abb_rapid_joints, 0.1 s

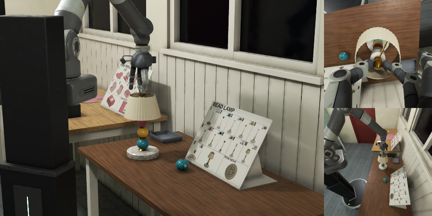R joints -11 41 -20 96 4 54 -72, 637 -39 319, 0 0 -100, 77 64 0, 19, tips 0 -22 176, 30 99 175, 0 20 178, -30 103 173. Torso joints 904. Base. Camera -1378 -1000 749, 90 38 -23, 39 -92 0
MoveAbsJ [-11.2,40.5,-20.5,96.3,4.2,54.3,-71.7], vmax, fine, tool0;
g_MoveTo 19.3;
Set_thumb [0.0,-22.2,175.7];
Set_index [30.3,98.7,174.6];
Set_middle [0.0,20.3,177.8];
Set_ring [-30.3,103.1,173.3];
Set_torso [903.5];
Set_base [0.0,0.0,0.0];

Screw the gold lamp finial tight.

MoveAbsJ [-15.7,41.6,-26.7,96.7,9.5,55.4,-49.7], vmax, fine, tool0;
g_MoveTo 4.6;
Set_thumb [0.0,-12.5,172.3];
Set_index [30.3,94.7,176.6];
Set_middle [0.0,6.4,173.1];
Set_ring [-30.3,108.1,169.9];
